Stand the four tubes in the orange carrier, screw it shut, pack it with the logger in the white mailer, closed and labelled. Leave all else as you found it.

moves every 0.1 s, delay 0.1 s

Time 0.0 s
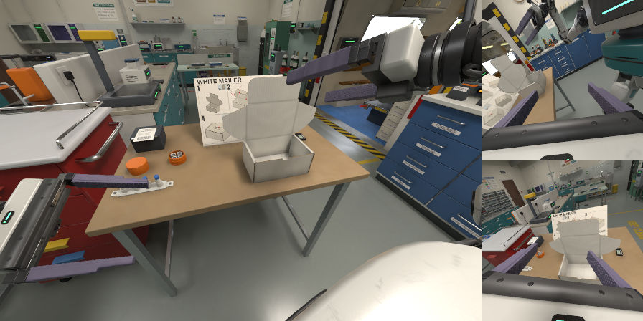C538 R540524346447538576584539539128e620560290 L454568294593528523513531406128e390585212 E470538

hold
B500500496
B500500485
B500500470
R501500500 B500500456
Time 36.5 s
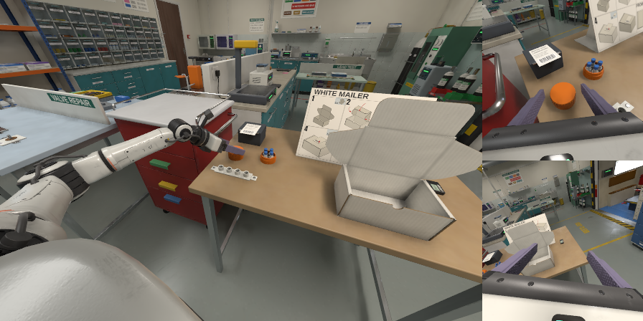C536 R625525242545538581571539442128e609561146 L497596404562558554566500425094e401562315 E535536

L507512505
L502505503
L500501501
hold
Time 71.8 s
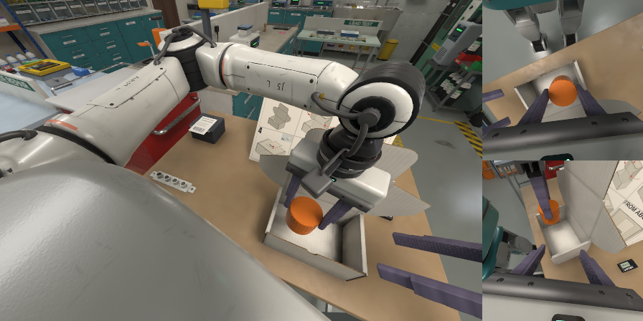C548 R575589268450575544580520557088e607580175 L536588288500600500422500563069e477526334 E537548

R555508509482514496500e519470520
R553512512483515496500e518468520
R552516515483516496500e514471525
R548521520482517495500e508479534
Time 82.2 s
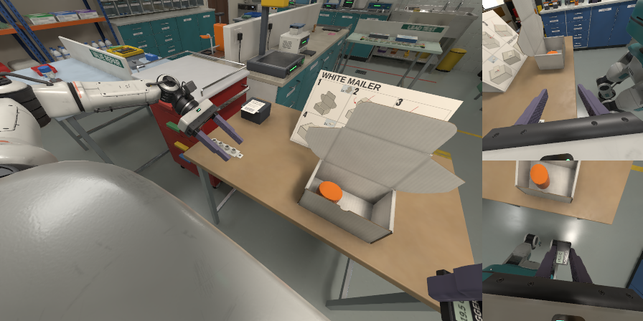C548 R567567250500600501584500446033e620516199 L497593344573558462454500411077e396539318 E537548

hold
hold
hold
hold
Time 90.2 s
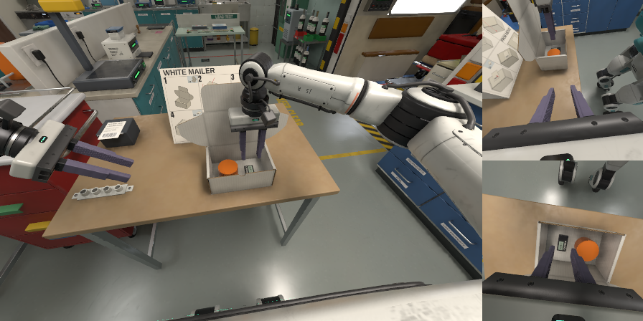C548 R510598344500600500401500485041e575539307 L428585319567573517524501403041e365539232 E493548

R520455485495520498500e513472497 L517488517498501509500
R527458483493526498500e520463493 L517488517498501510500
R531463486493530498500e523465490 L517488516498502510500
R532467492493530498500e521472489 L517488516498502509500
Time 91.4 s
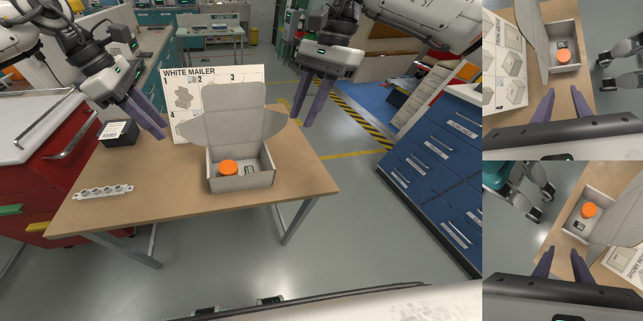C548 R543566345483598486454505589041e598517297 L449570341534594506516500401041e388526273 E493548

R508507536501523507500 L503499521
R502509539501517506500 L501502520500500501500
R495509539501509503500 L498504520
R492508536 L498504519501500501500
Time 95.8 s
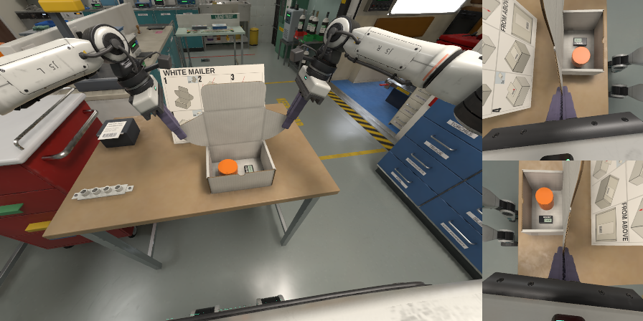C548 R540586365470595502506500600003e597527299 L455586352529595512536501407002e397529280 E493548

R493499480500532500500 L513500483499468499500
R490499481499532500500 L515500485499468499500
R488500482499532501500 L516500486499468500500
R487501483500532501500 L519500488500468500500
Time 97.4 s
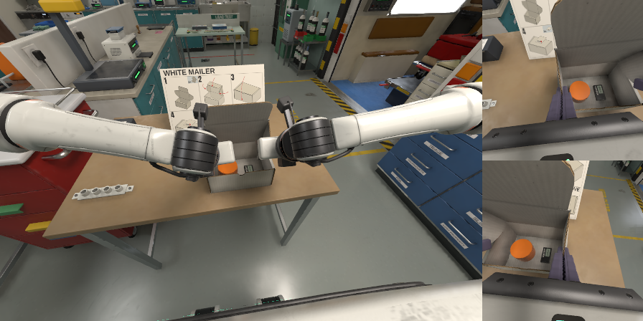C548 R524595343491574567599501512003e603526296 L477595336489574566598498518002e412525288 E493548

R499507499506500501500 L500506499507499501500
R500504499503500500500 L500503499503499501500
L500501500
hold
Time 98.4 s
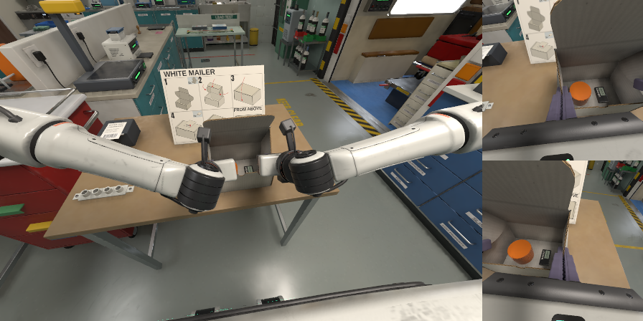C548 R524599342490565575599501512002e602531297 L477599335488566574598498518002e415528290 E493548

L500500500500500500538
hold
hold
hold
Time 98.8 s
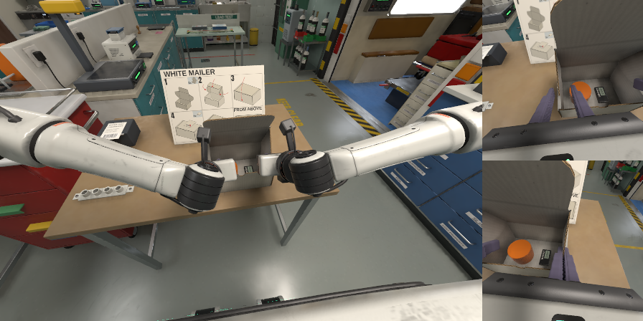C548 R524599342490565575599501512002e602531297 L477599335488566574598498518042e415528290 E493548

hold
hold
hold
L500499498
L501497488497501500500
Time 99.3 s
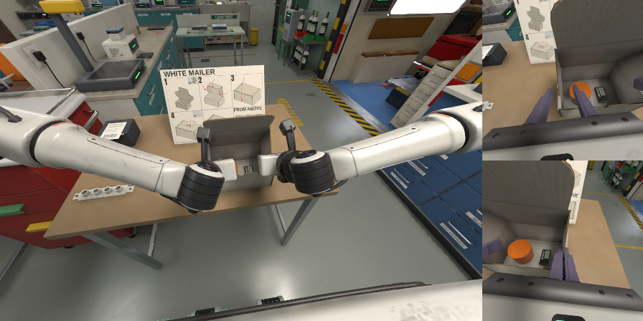C548 R524599342490565575599501512002e602531297 L477599335488566574598498518053e415528290 E493548

L503493477494502500500
L504484471494508500500
L504475471495514500500
L504466480498521499500
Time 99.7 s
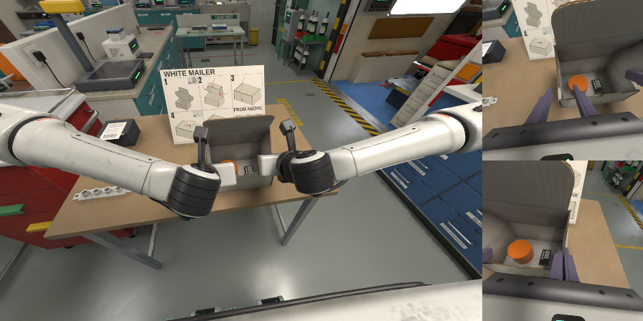C548 R524599342490565575599501512002e602531297 L478595326492570571599499513053e412526288 E493548

L504459489501528498500e447475462
L503456493502531497500e443481451
L504455493503531497500e445488446
L504455492503531497500e454494446
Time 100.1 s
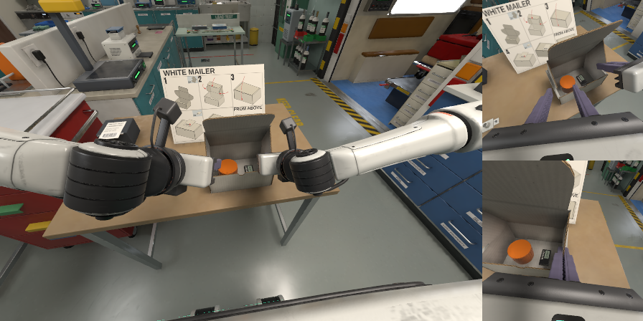C548 R524598342490565575599501512002e602531296 L479578320520570568597497475053e392515274 E493548

L504456493503530497500e463499451
L506460500503529497500e476502465
L509466506504528497500
L513472518504527497500
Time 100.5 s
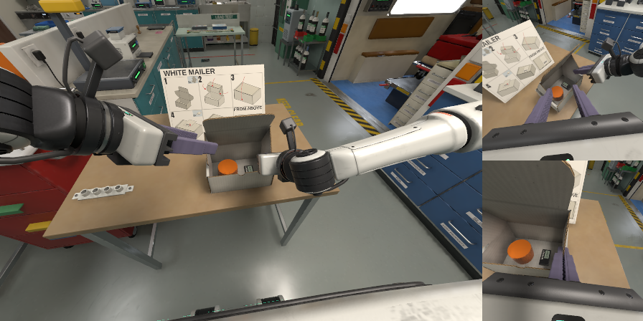C548 R524598342490565575599501512002e602531297 L481559317551566555576495435053e376514254 E493548

L516480530503525497500
L519487538503523498500
L520492541503521498500
L519493543503520498500
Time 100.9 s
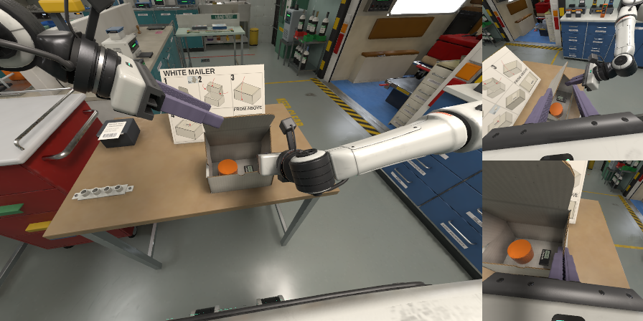C548 R524598342490565575599501512002e602531297 L488549329571561535547496412053e380518262 E493548

L518494543503519498500
L515503535502515498500
L511515526502511499500
L505521513502506499500
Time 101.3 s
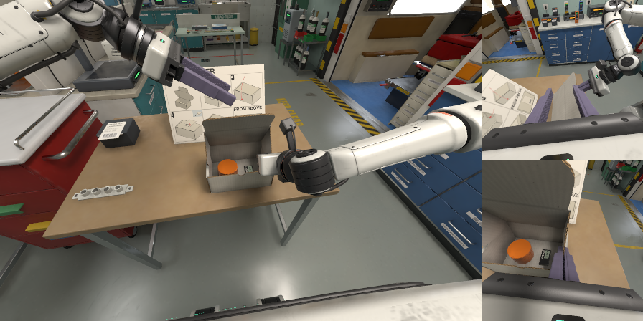C548 R524598342490565575599501512002e602531296 L496548346580558515520497402053e395526279 E493548

L502522499
L501518489
L502514483
L503512483
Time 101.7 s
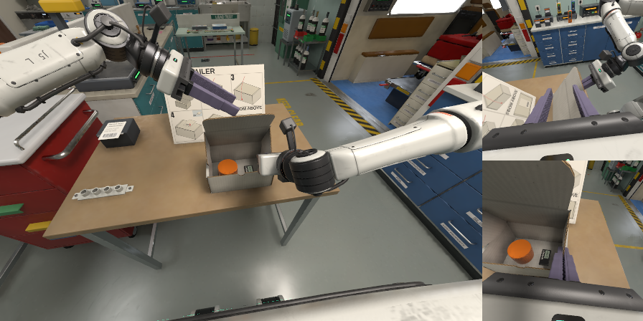C548 R524598342490565575599501512002e602531296 L498556347582557511515498401053e397531281 E493548

L502514483
R500500501 L502517485e492503494
R500499501499500500500 L502521488
R500499501 L501522495
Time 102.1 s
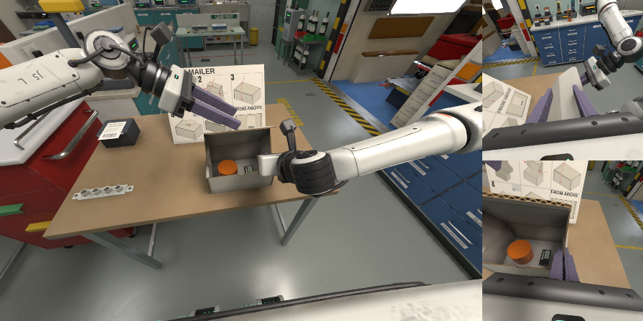C548 R524599342490565575599501512002e602531296 L499562340582557512516499401052e393533277 E493548

L499523503
L498522510
L498523510
L498523511
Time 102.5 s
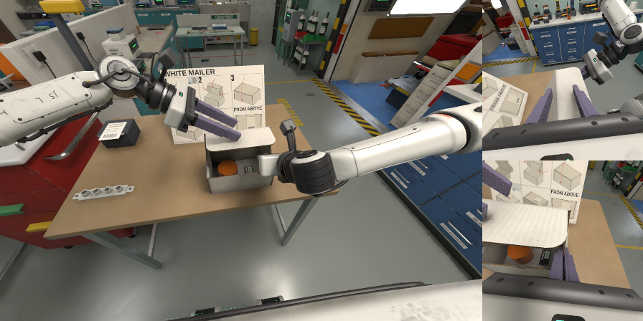C548 R524599342489565575599502513002e602531296 L499571340582556511515498401053e393538278 E493548

L497523512
L497521511
L498520509
L498514507
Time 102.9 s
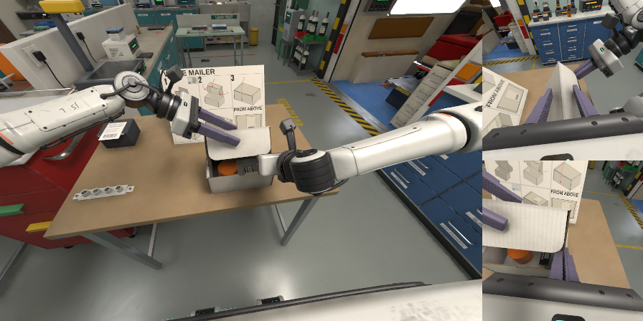C548 R524599342490566575599501513002e602531296 L498579344582556511515497401053e395543279 E493548

L499507504
L499504502501499501497
L499503502500499501509
R500500500500500500497 L499502502500500501500
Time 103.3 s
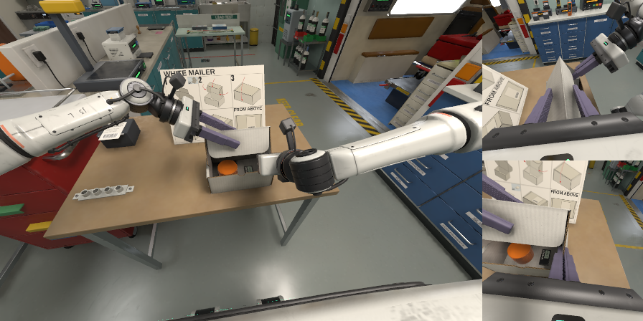C548 R524599342490566575599501512002e602531296 L498582346582556511515498401053e396544279 E493548

hold
L499502501500500501490
R500500500500500501504
hold
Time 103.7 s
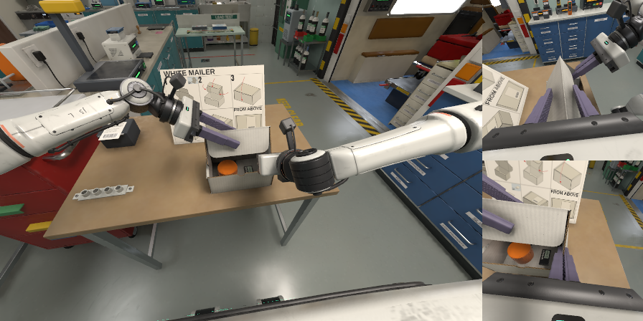C548 R524599342490566575599501513002e602531296 L498582346582557511515498401053e396544279 E493548

hold
R500500500500500500514 L500501500500500501503
hold
hold
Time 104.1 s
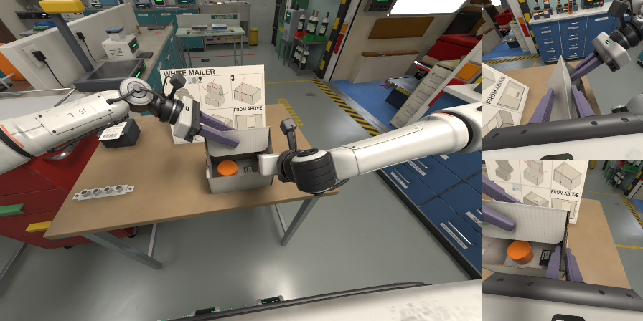C548 R524599342489566575599502513016e602531296 L498582346581557512515499401044e396544279 E493548

hold
R501500497
R503498489498500499500
R505495480495499499500
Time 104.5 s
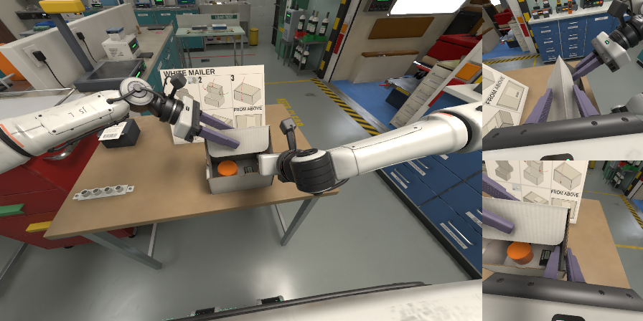C548 R524598341489566575599502513016e602531296 L498582346581557512515499401052e396544280 E493548

R507492474493498498500
R513491475493498498500e514486488
R527489488493498498500
R534485503494494498500 L500502500501500500500
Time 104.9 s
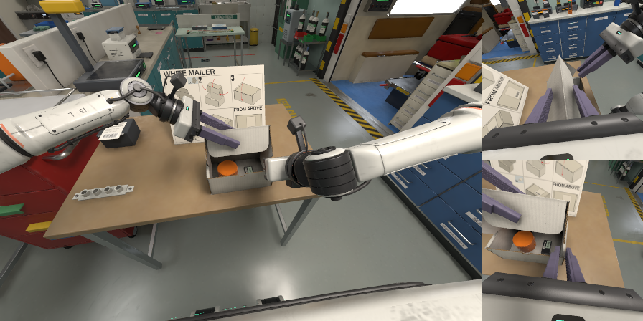C548 R527595332489572568599500515016e607527293 L498582346581557512515498401052e396543280 E493548

R525480514500485501500 L501504498504500501500
R512477520505476503500 L501507495508500502500
R502477521504471503500 L501510492511500502500
R495477520503471502500 L501511491513500502500e487497490
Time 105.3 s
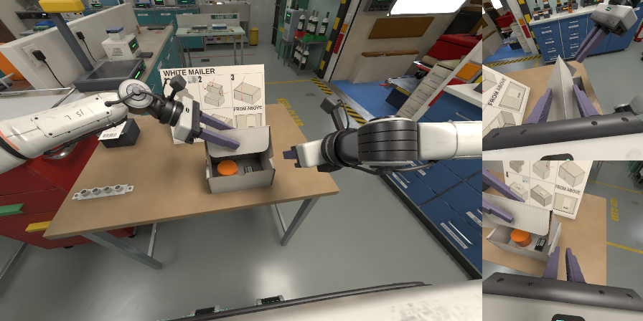C548 R538587336475573564594501535016e626526272 L498583345581557515515505401052e394544278 E493548

R490479518503472502500 L501513491514500503500e489497491
R488483515503472502500 L501513492514500503500
R483488512502472502500 L501514492514500503500
R476494509502471502500 L501515492514500503500
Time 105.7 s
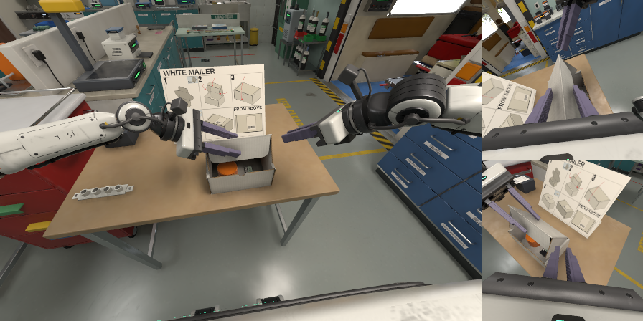C548 R535578344448569550571502571016e630526265 L499587342579555528516527405053e389543274 E493548

R468501505502471502500 L500515493513501503500
R462509501502471502500 L500513495511501503500
R460513498502473502500 L500510496507500502500
R463515496502476502500e474511531 L500507498504500501500
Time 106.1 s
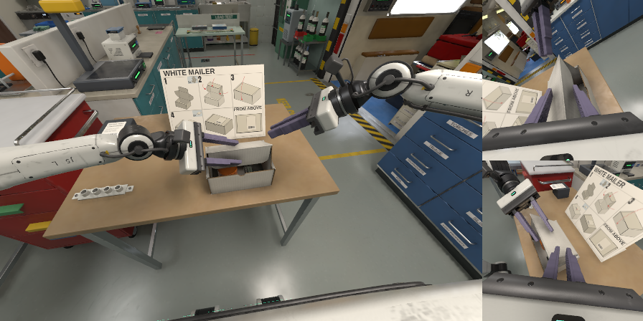C548 R522578346430567525535502594016e623527277 L499592339577550539514546413053e386543271 E493548

R476515494502484502500e483509519 L500505498e499497500
R490514493501493501500 L499504499500500501500e501498501
R499510495501498501500 Le501498501
R500505498
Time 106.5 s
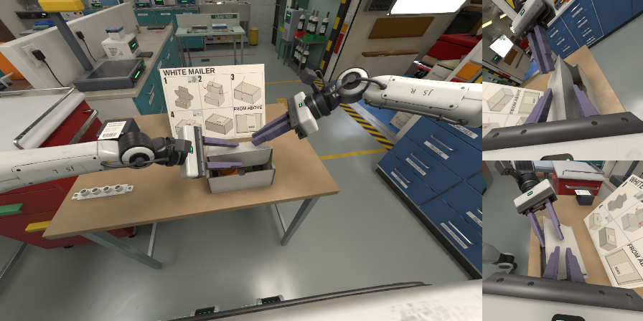C548 R511584344424565508511501599016e615531286 L499593338577549541514551415053e386542271 E493548

hold
hold
R500503499500501499500 L500495498499500500506
R500505498 L500489496
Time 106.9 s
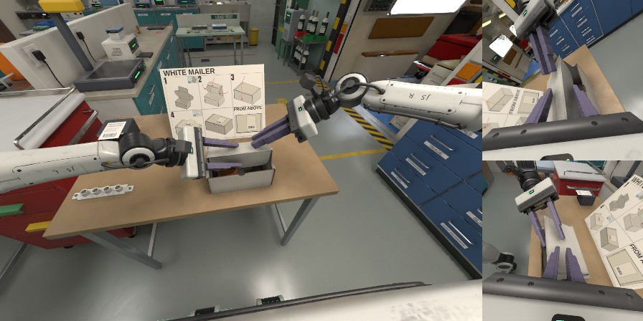C548 R511585344424564508511500599016e616532286 L499593338577549541513551415053e386542271 E493548

R501506497 L498481493
R501508495 L493478492
R501511493 L485477492
R501514492 L478478492
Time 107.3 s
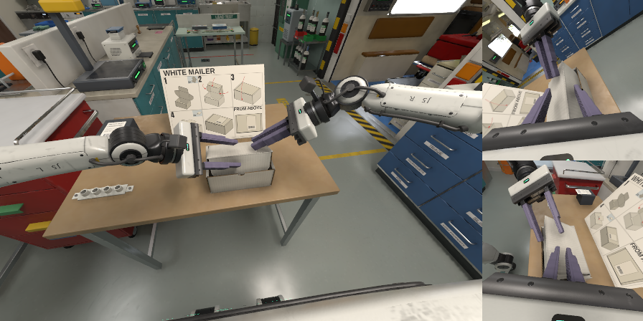C548 R511586343424564510512499599016e616532285 L498587335577550540513550414059e383539269 E493548

R501516493 L477483491
R502517493 L480487493
R502516494 L488492496
R501515496
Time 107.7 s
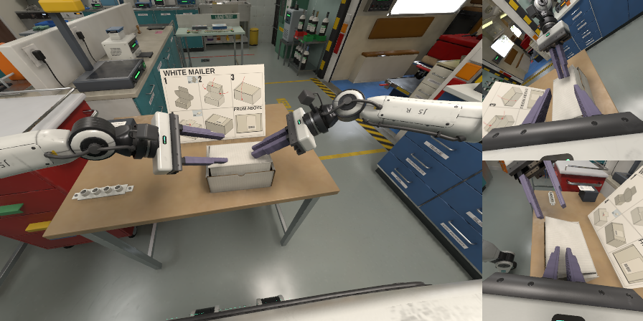C548 R512593340424564509512500599016e617534284 L488579332577549541513550414059e377537260 E493548

R501515497
R500513498
R500509499
R500505500
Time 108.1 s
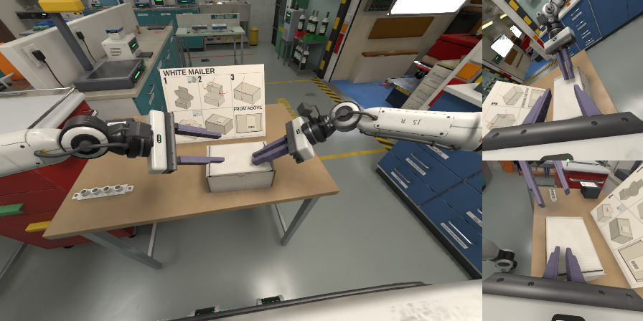C548 R512599338424564509512500599016e618537284 L487578331577549541513550414059e376537259 E493548

R500503500
hold
hold
R500501500 E501500
E516496
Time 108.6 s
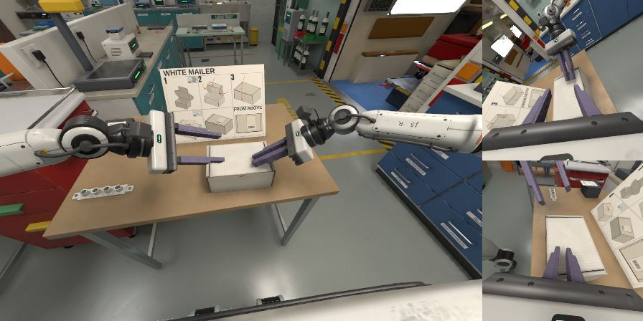C548 R512600338424564509511500599016e618537284 L487578331577549541513550414059e376537259 E493548

E545491
E576485
E596481
E595481
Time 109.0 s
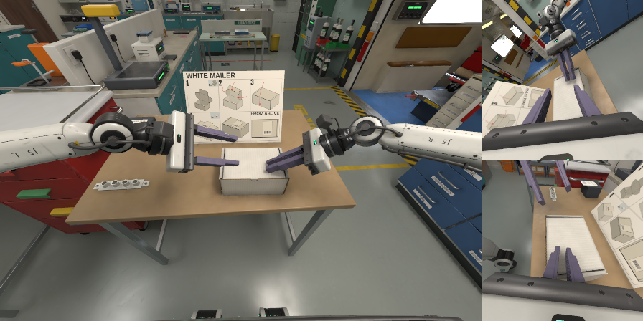C546 R528601335426564520526500596016e624538265 L503579332582549529500550413059e382537277 E501546

E572485
hold
hold
hold
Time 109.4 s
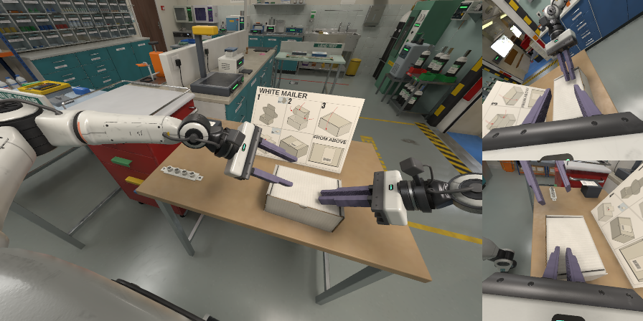C542 R562602318437564544557500582016e630540220 L538581324587549499471550418059e405539313 E521542

hold
hold
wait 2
R500494500500500500494 L491501513493494498494
R501487501 L482502527485487496500
